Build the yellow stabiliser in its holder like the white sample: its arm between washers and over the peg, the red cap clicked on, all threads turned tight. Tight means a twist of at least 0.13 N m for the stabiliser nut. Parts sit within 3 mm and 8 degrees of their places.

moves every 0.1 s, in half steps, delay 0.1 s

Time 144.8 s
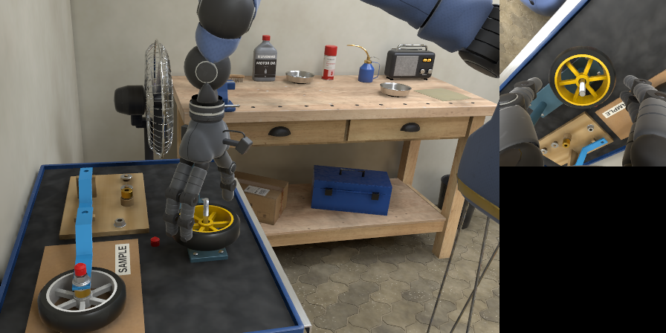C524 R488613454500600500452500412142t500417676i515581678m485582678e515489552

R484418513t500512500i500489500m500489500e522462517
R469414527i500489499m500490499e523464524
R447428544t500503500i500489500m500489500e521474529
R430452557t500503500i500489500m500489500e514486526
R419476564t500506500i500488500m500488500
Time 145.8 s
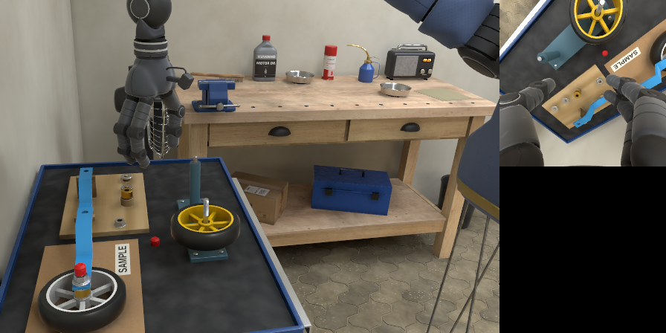C524 R459592477501600499452500412084t500441677i515548678m485548678e522480564

R437554553t500509500i500488500m500488500e482540502
R453572540t500511500i500488500m500488500
R475576522t500512500i500489500m500488500
R491566507t500512500i500495500m500495500
R503546499t500512500i500496500m500495500
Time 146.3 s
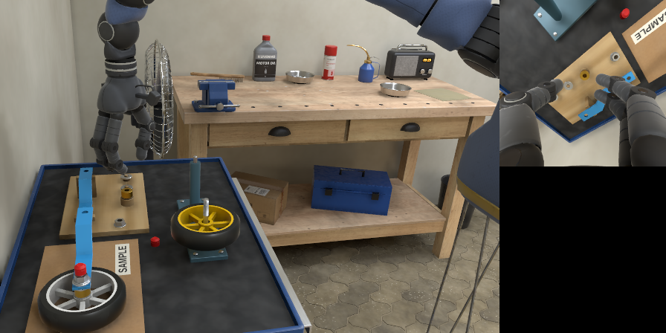C524 R443607490501600499452500412052t500456677i515530678m485531678e518489565

R505526498t500513500m500498500
R505510498t500504499i500495499m500495499
R503504499t500503500i500499500m500499500
Rt500504499i500497499m500497499
Rt500511497i500494498m500494498
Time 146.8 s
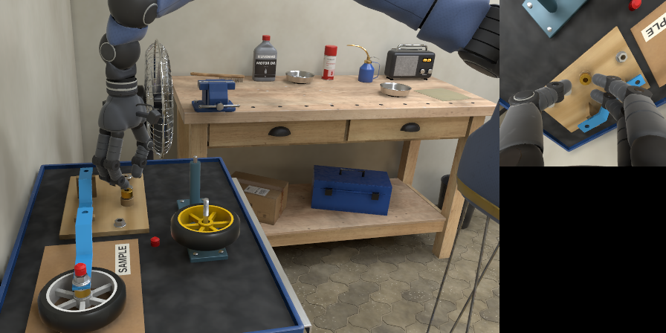C524 R443614491500600500452500412033t500469677i515525678m485525678e516493565

Rt500502500i500499500m500499500
Ri500503501m500503501
hold
hold
R504518495
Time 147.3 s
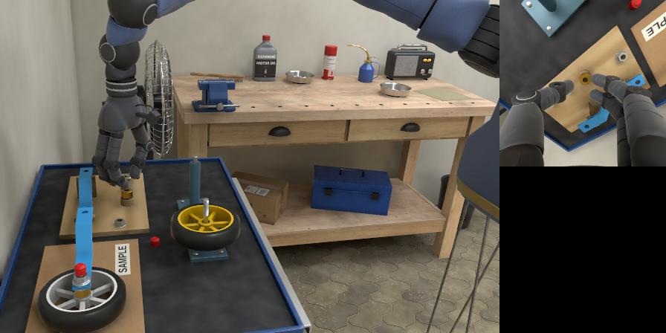C524 R443615491500600500452500412029t500473676i515525678m485525678e516494565

R505536493
R504538495e484542496
R503524497e487540501
R504510500e490530503
R504502500e494514498
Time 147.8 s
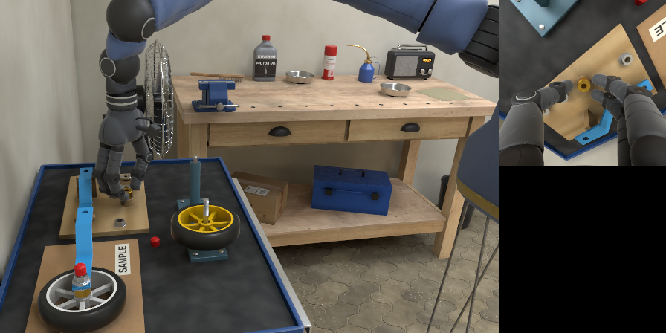C524 R443622490500600500452500412031t500473677i515526678m485526678e514500565

R504498500e496508494
hold
hold
hold
Rt500505500i500495500m500495500
hold
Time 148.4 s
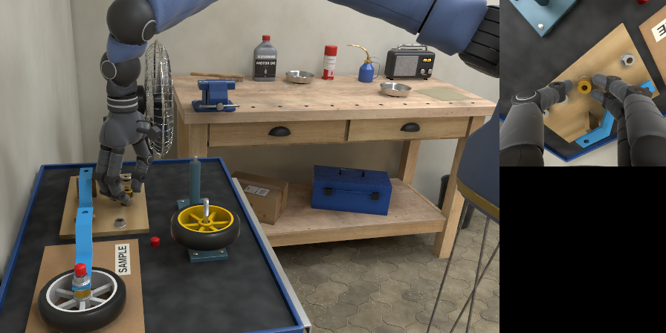C524 R443622490500600500452500412031t500473677i515526678m485526678e514501566

Rt500505500i500495500m500495500
Rt500505500i500495500m500495500
Rt500505500i500495500m500495500
Rt500505500i500495500m500495500
Rt500499500i500499500m500495500
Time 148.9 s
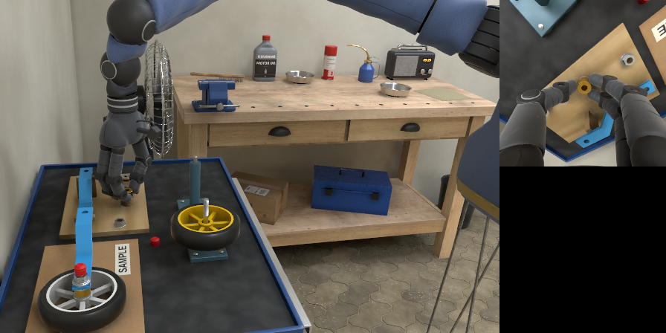C524 R443622490500600500452500412017t500480677i515519678m485519678e514501566

Rt500501500i500499500m500499500
Rt500504499i500496499m500498499
Rt500509497i500494498m500497498
R503494499t500507497i500495498
R503490499t500507498i500494498m500496499
